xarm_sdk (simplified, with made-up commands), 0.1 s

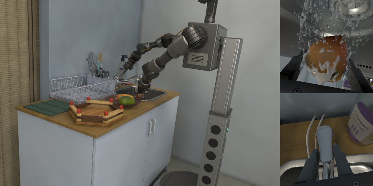R 799 -200 990, 56 6 -82, 11 -99 0, 28. L 610 -195 834, 53 -69 -50, 78 62 -3, 72. Base. Camera -288 1507 1311, 45 -86 -24, -87 -48 9
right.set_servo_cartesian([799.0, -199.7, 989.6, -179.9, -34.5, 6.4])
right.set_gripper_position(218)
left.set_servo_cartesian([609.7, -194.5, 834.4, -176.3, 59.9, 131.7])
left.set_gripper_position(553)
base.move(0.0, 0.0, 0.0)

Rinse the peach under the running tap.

right.set_servo_cartesian([800.7, -197.9, 992.1, -179.8, -35.1, 6.5])
right.set_gripper_position(0)
left.set_servo_cartesian([609.4, -193.8, 835.2, -156.2, 56.6, 155.4])
left.set_gripper_position(536)
base.move(-0.1, 0.0, 0.0)
